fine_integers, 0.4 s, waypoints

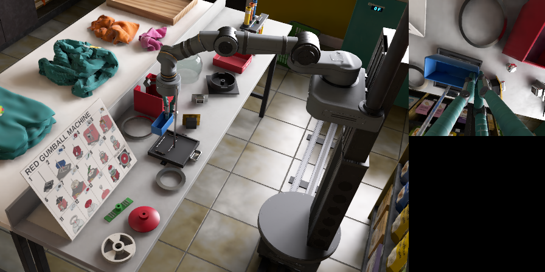R 704 113 119, -2 0 -100, 77 -63 -2, 7. Base. Camera 278 1509 1362, 13 -72 -68, -96 -25 8
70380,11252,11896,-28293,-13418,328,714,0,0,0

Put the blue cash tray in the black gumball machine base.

68860,12235,8488,-28365,-13281,220,0,1,20,0
